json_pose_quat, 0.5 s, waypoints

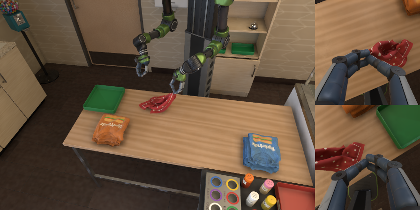R 444 -139 232, 42 1 -91, 2 -100 0, 0, tips 0 -6 145, 12 5 146, -12 5 146. L 437 165 231, 42 1 -91, 3 -100 0, 0, tips 0 4 141, 12 -4 144, -12 -3 143. Base. Camera 1240 780 1190, -49 -48 -73, -65 76 -6
{"right": {"position": [0.444, -0.139, 0.232], "rotation": [0.003, -0.976, -0.010, -0.216], "gripper": 0.000, "thumb": [0.000, -0.006, 0.145], "index": [0.012, 0.005, 0.146], "middle": [-0.012, 0.005, 0.146]}, "left": {"position": [0.437, 0.165, 0.231], "rotation": [0.004, -0.977, -0.012, -0.215], "gripper": 0.000, "thumb": [0.000, 0.004, 0.141], "index": [0.012, -0.004, 0.144], "middle": [-0.012, -0.003, 0.143]}, "base": [0.000, 0.000, 0.000]}

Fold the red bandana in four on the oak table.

{"right": {"position": [0.406, -0.087, 0.181], "rotation": [0.017, -0.985, 0.096, -0.142], "gripper": 0.011, "thumb": [0.000, -0.015, 0.146], "index": [0.012, 0.013, 0.147], "middle": [-0.012, 0.014, 0.147]}, "left": {"thumb": [0.000, -0.015, 0.129], "index": [0.012, 0.013, 0.134], "middle": [-0.012, 0.013, 0.134]}}
